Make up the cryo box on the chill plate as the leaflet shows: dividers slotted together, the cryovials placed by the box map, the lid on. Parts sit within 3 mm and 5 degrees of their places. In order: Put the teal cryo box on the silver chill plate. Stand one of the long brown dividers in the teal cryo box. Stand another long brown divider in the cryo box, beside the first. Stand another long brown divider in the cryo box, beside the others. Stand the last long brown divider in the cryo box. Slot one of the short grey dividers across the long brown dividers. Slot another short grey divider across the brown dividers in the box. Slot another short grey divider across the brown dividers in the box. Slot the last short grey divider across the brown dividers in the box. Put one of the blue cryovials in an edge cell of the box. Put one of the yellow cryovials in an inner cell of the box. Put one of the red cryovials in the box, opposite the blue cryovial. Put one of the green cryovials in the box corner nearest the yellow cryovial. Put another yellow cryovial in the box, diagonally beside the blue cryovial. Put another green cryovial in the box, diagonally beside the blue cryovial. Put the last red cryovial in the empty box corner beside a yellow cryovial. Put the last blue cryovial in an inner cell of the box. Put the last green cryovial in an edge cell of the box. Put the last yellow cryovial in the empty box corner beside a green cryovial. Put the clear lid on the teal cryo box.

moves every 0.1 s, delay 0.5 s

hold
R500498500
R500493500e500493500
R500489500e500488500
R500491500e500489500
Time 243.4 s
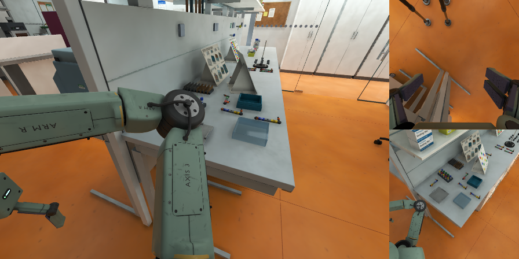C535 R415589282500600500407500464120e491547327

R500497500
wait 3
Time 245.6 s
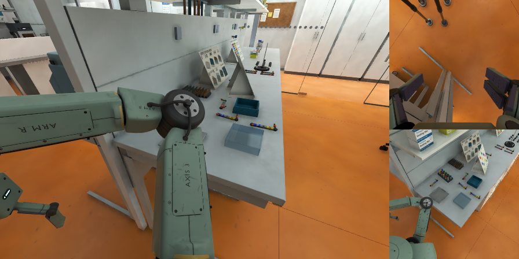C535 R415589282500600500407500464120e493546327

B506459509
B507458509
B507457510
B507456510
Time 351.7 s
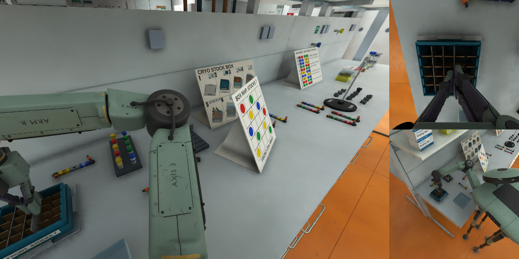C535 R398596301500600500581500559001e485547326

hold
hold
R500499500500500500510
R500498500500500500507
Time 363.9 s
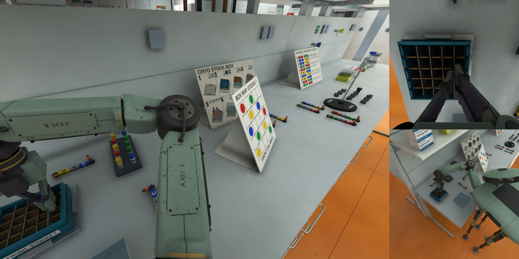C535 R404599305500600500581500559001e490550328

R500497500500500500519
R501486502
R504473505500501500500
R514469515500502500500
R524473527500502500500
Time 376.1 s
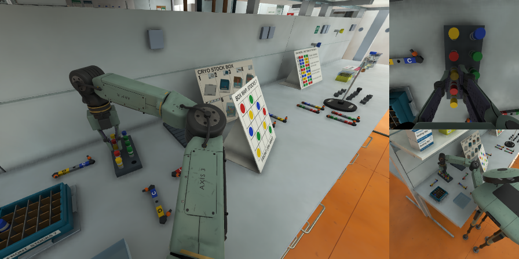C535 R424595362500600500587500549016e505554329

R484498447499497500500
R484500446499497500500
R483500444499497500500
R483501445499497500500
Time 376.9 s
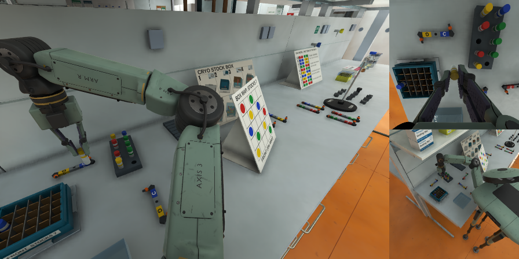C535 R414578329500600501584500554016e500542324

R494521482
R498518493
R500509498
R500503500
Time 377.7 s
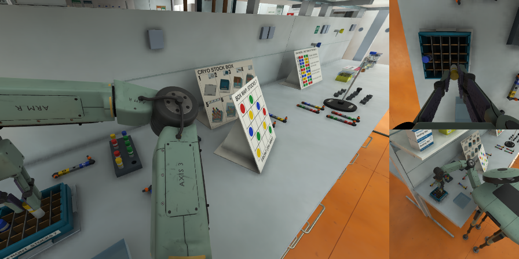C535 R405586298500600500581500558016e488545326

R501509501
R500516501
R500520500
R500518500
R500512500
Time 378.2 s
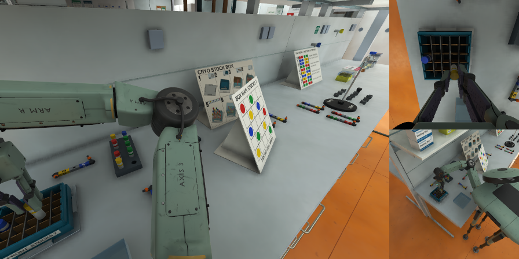C535 R405587298500600500581500558016e489545326

R500507500
R500503500500500500510
R500501500500500500508
hold
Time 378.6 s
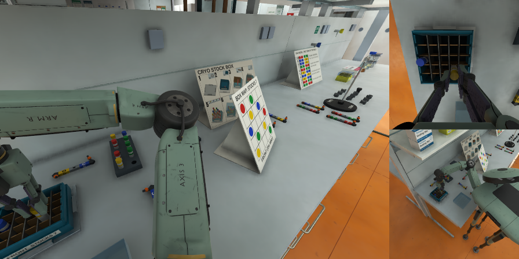C535 R405594298500600500581500558016e489548327

hold
hold
hold
R502489504500500500503
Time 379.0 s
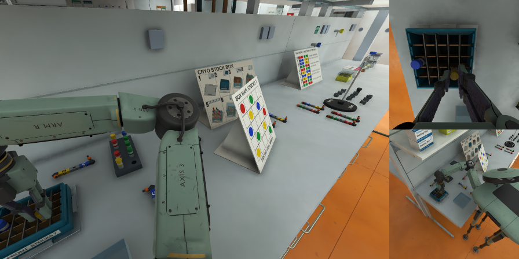C535 R405596298500600500581500558019e489549328

R505479511
R511480525500501500500
R516487538500503500500
R520494545
R520498545500502499500e522510503
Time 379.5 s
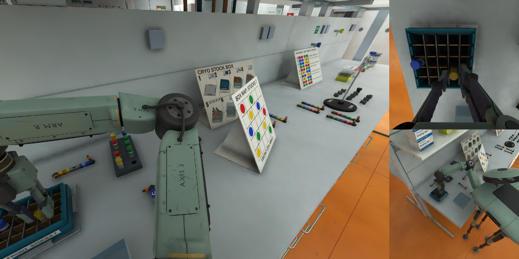C535 R405596299500600500581500558025e490548327

R520500546500503499500
R519500545501503500500
R520500545501502500500
R520501545501502500500
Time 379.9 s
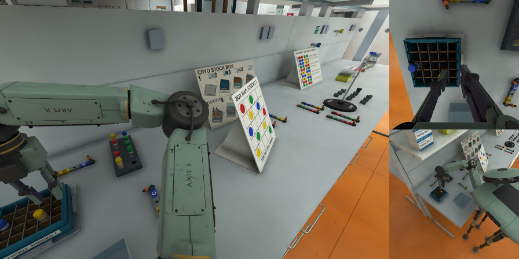C535 R410589311500600500583501556028e498548327

R520502545501503500500
R518502542
R515505534500502500500
R510509523
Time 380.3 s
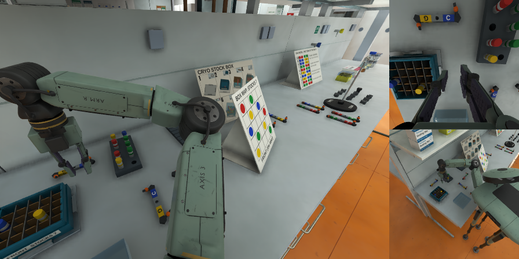C535 R419588330500600500585500553028e507552328

R504508512
R501505504
hold
R500501499
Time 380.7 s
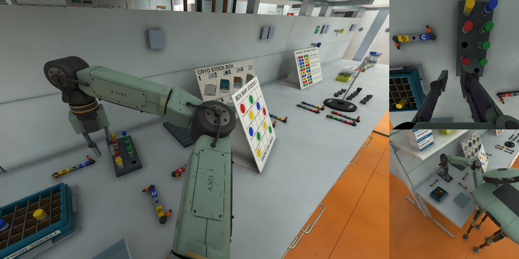C535 R427589349500600500586501550028e511555328

hold
hold
R500507500
R500513500
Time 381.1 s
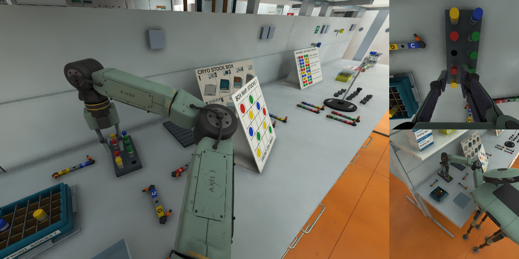C535 R429592354500600500587500550028e512556328

R500515500
R500512500e501500500
R500507500
R500502500
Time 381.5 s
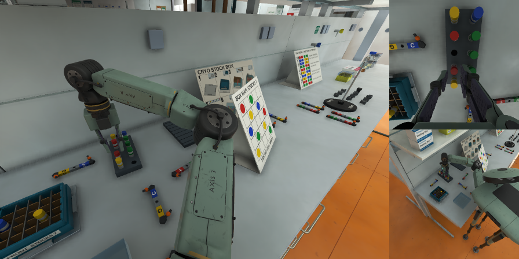C535 R429593353500600500587500550028e512557328

hold
R500500500501500500484
hold
hold
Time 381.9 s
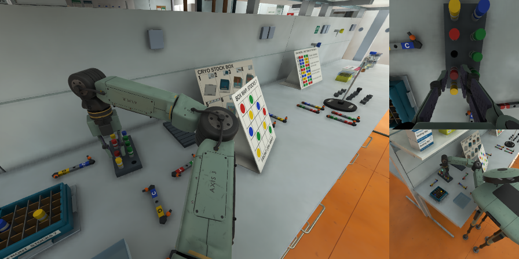C535 R429598353500600500587500550028e513558328

hold
hold
hold
R500500500500501500494
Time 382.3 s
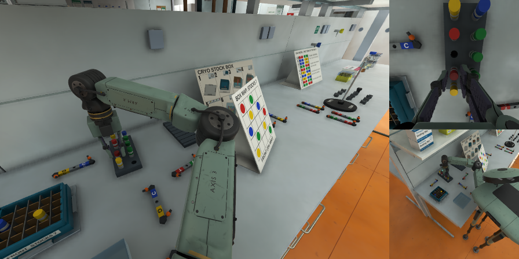C535 R429598353500600501587500550020e514558328

hold
hold
hold
hold
R499487500
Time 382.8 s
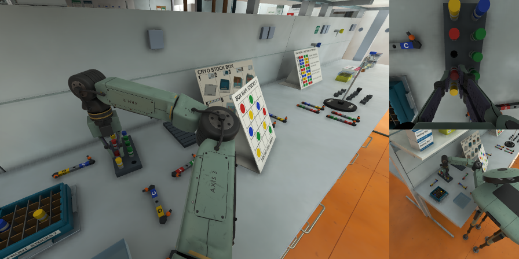C535 R429598353500600501587500550017e514558328

R499474499499499500500
R497462494
R493458487
R487466473500498499500
R481479459500497499500
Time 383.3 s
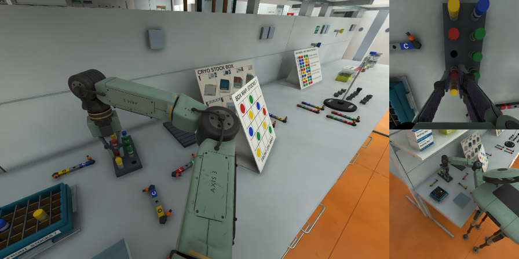C535 R429596353500600501587500549016e513557328

R477491453500497500500
R476497452500497500500
R476500451499496500500
R476501451499496500500
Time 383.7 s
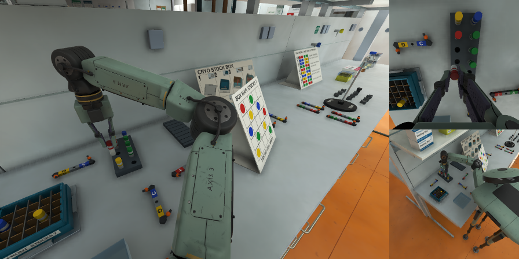C535 R426580347500600500586500551016e509548326

R476503450499497500500
R478507453499497500500
R485515468
R492521484
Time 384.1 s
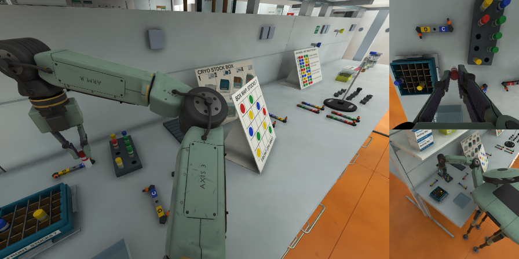C535 R416578327501600501584499555016e502544325

R497518495
R500509500e501508504
hold
hold
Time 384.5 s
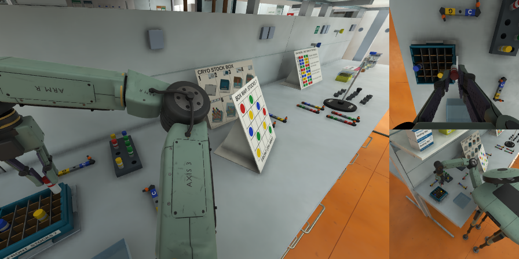C535 R407581308501600500581499558016e493541324

hold
R499504500
R498509501
R499516501
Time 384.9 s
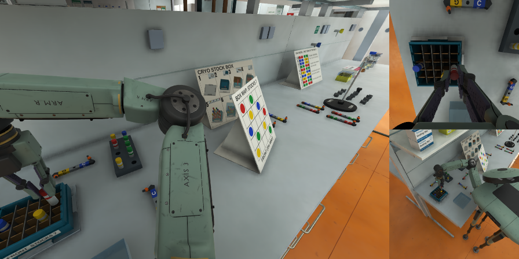C535 R406586307500600500581500558016e492544325

R500520500
R500518500
R500512500
R501507500
R500504500500500500510
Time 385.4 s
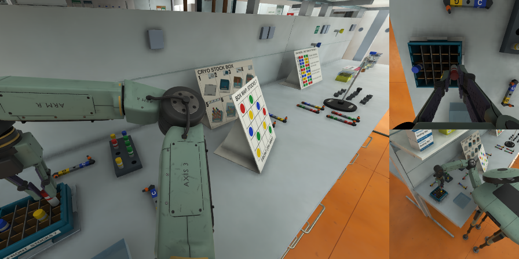C535 R406589307501600500581500558016e492545326

R500501500500500500508
hold
hold
hold
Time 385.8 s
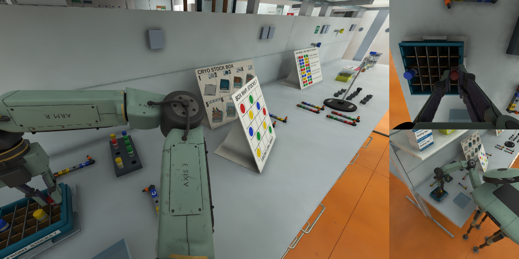C535 R406596307501600500581500558016e493548327

hold
R502489505500500501503
R506479511501500501500
R515480523501501500500
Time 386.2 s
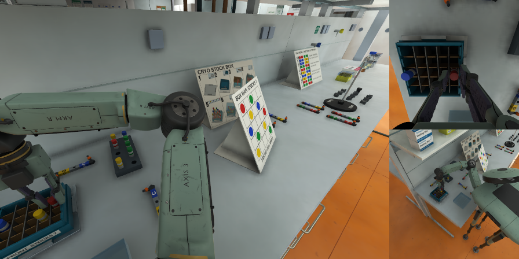C535 R406596307501600500581500558025e493548327

R522488535500502500500
R527495543499503500500
R527498542500503500500
R526499542
R527500543501502500500
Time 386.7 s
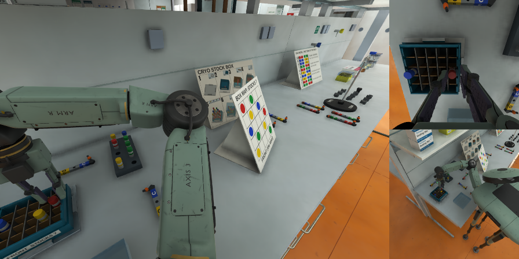C535 R408591310500600501581500558028e496546326

R527501543500503500500
R527501543e516509500
R526501542500502499500e513509500
R525502541501503499500
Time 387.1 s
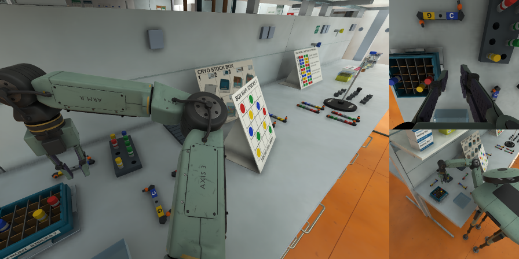C535 R419588328499600500584501555028e508549326

R520506532
R514508522501501500500
R506508511
R502506503
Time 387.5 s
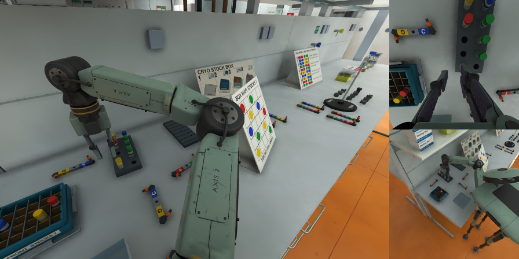C535 R431588347499600499585501552028e516553326

R500503500
hold
hold
R500506499
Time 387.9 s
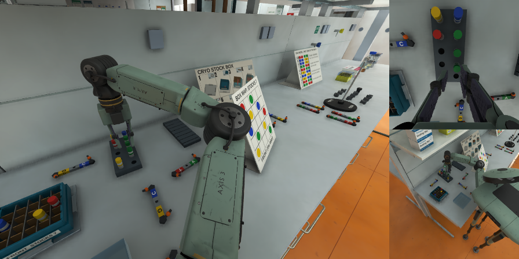C535 R439591359499600500587501550028e519555326

R500513499
R500515500
R500512500
R500507500
hold
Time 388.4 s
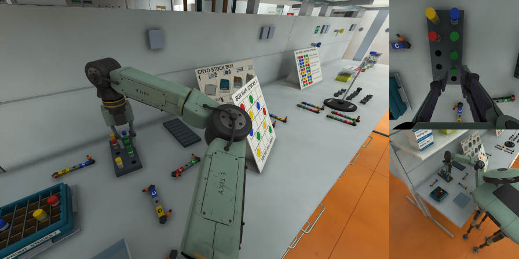C535 R439592359500600500587500550028e520556326

hold
R500500500500501500484
hold
hold
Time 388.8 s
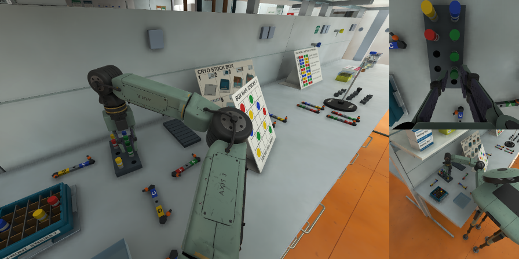C535 R439598359500600500587500550028e521558327

hold
hold
hold
hold
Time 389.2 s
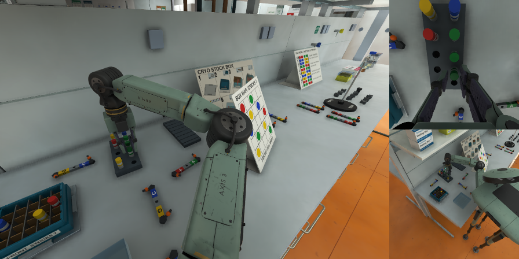C535 R439598359500600500587500549020e521558327

hold
R500487500
R499473498
R497460492500499500500
R493457484
R488468469499498499500
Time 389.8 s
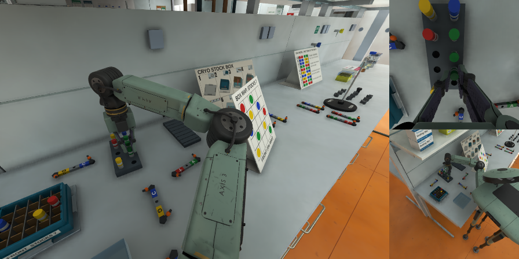C535 R439598359500600500587500549016e521558327

R482481455499498499500
R479492448500497500500
R479498447500497500500
R479500447499497500500e487495501
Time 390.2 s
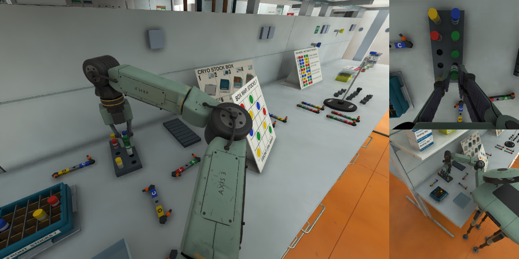C535 R438585357499600500587500550017e518550325

R478500446
R478500446499498500500
R479501447499497500500
R479504447499497501500e476494500
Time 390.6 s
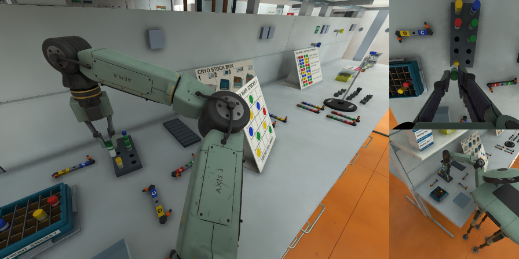C535 R430578338500600501585499553017e514545323

R480507450499497501500e471506506
R486516464e476513509
R493522483e489512507
R497518494
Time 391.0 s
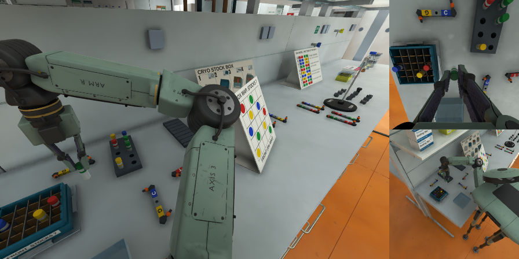C535 R421578315501600501583499556016e506541323

R499509498
hold
hold
hold
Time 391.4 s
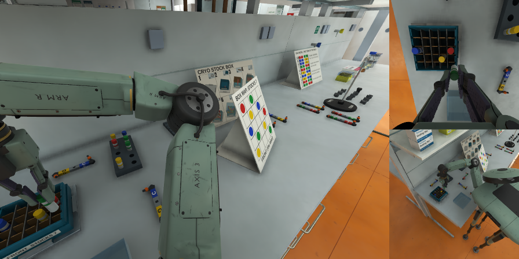C535 R414583298500600501581500558016e497544325

R500504501
R499509502
R499516502
R500520501
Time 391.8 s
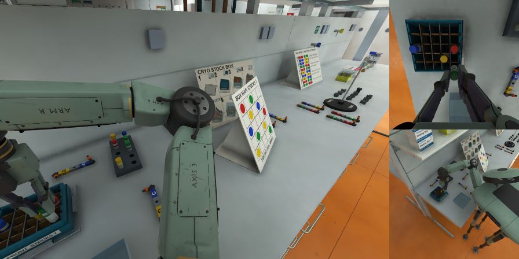C535 R414586297500600500581500558016e497545325

R500518500
R500513500
R500507500
R500503500500500500510
R500501500500500500508
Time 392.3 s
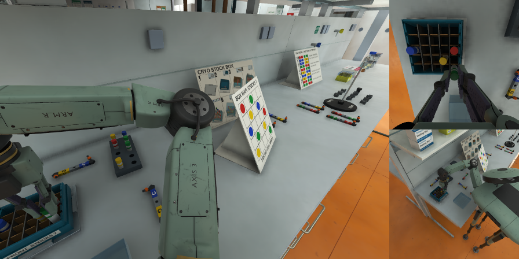C535 R413591297500600500581500558016e497547327

hold
hold
hold
hold
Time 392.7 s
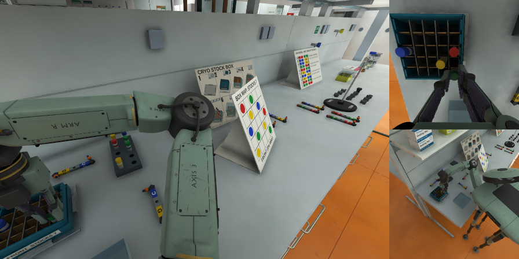C535 R413596297500600500581500558016e498548327

R502489505500500500503
R506479512500501499500
R512480526500502499500
R517488539500503500500
R520494547500503500500
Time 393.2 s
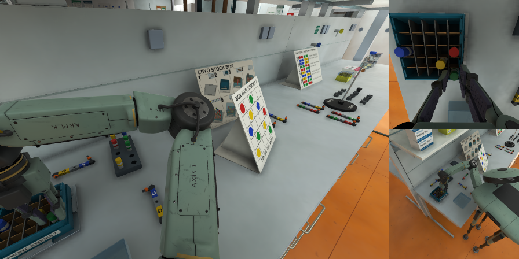C535 R413596297500600500581500558025e497548327

R520498547501503500500e523511501
R521500548501503500500e521512501
R520500547500503500500
R520501547500503500500
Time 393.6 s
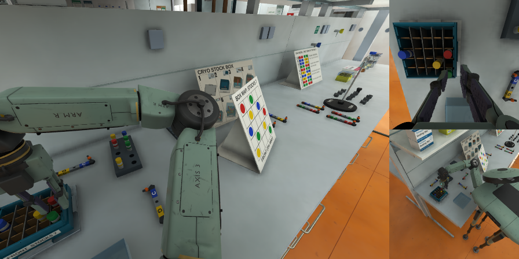C535 R417589305500600500582500557028e504548326

R519503544501502499500
R516506537501502499500
R510508524501502500500
R506508513
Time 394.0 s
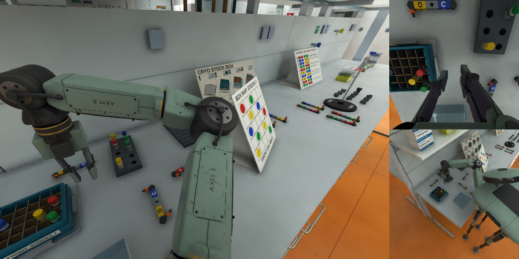C535 R426588326500600500585500553028e514553327

R502506504
R499503500
hold
hold
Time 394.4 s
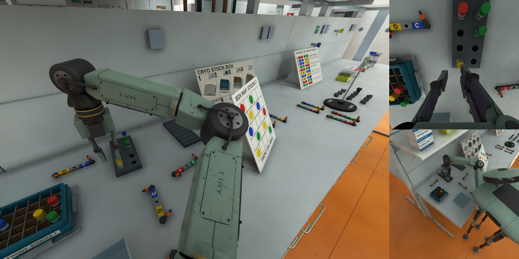C535 R433590343500600499587500550028e518555326

hold
R500506499e503497498
R500513499e505493496
R500514500e504496497
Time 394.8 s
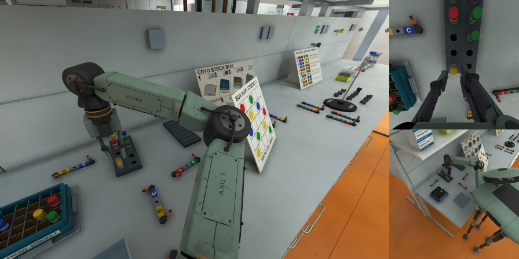C535 R434592345500600500587500549028e519556327

R500511501e503501499
R500507500
hold
R500500500
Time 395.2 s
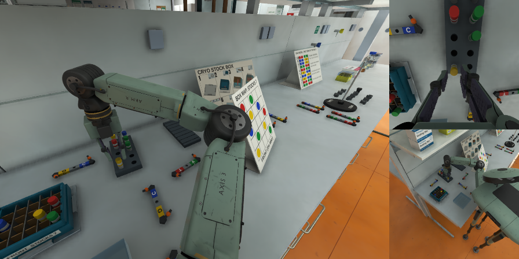C535 R434595345500600500587500549028e520555326

R500500500500500500483
hold
R500500500
hold
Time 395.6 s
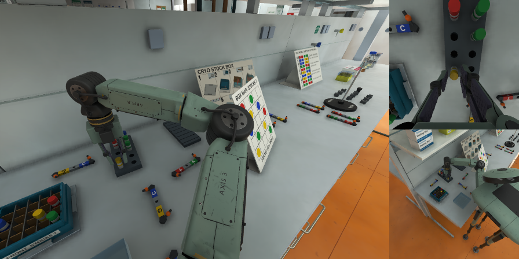C535 R434598345500600500587500549028e520555326

hold
hold
hold
hold
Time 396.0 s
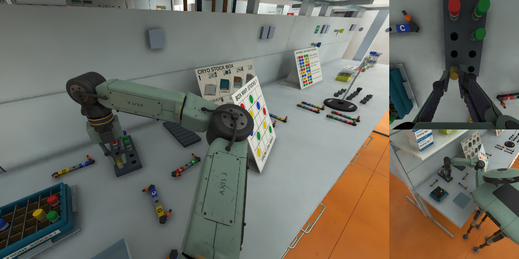C535 R434598345500600500587500549017e520555326

R500488500
R499474499
R495462495
R489459490500499500500
R478467479500498500500
R467479469500497500500
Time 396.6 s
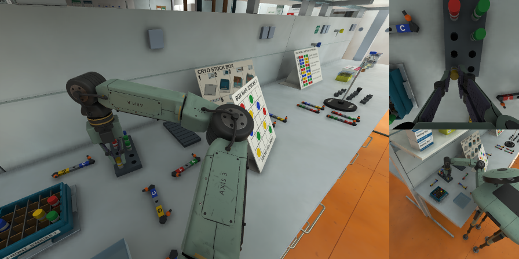C535 R434597345500600500587500549016e520554325

R461490463500497500500
R460497463499498500500
R460500462499498501500
R461500463500497501500
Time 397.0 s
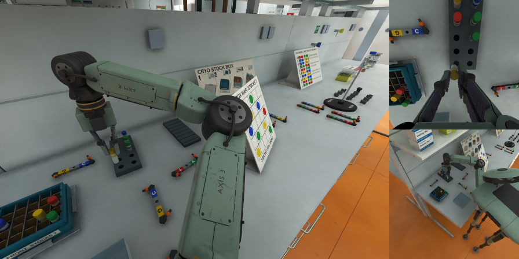C535 R431582342500600500587500550016e514546324

R460500462500497501500
R460500462500498500500e457504500
R460503462500497500500e453512502
R463508465e458509498
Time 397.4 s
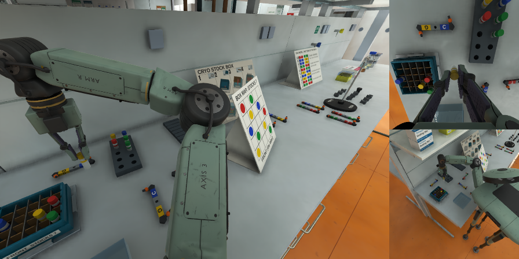C535 R414578326501600500585500553016e499541323

R474515475499498501500
R487520488
R496517497
R499510500
